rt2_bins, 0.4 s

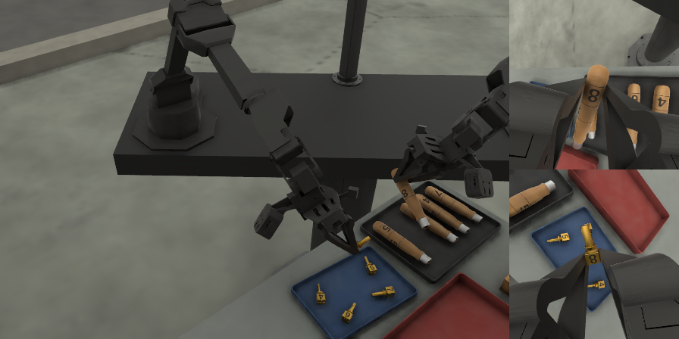R 536 -93 100, 31 55 -78, 89 13 45, 13. L 376 26 118, -10 -56 -82, -43 77 -47, 21. Camera 1097 -237 722, -78 -2 -63, -3 100 0

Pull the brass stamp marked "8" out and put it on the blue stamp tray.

0 132 123 116 97 165 94 243 132 132 112 177 125 150 214
